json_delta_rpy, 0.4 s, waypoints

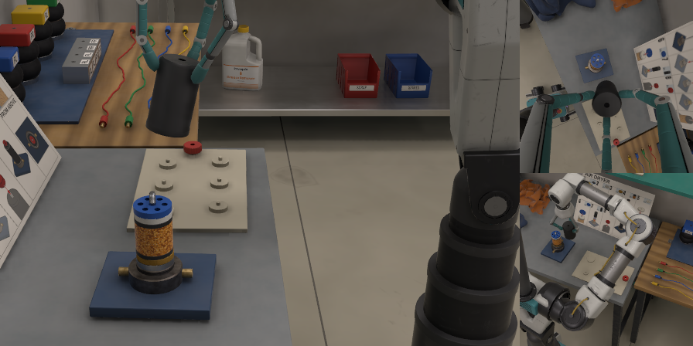R 441 127 275, 21 12 -97, 75 -65 8, 51, tips 0 -31 198, 28 17 199, -27 17 198. Base. Camera 250 1069 606, 8 -89 -45, -99 -10 2

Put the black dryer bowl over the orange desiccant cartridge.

{"arm": {"position": {"x": 12.3, "y": 73.7, "z": -8.5}, "rotation": {"roll": -3.7, "pitch": 6.7, "yaw": -0.2}, "grip": 0.21, "thumb": {"thumb_x": 0.0, "thumb_y": 24.1, "thumb_z": -6.8}, "index": {"index_x": -33.3, "index_y": -20.7, "index_z": -12.0}, "middle": {"middle_x": 31.9, "middle_y": -19.3, "middle_z": -11.6}}, "base": {"forward": -0.1, "left": 0.4, "turn_left": 0.0}}
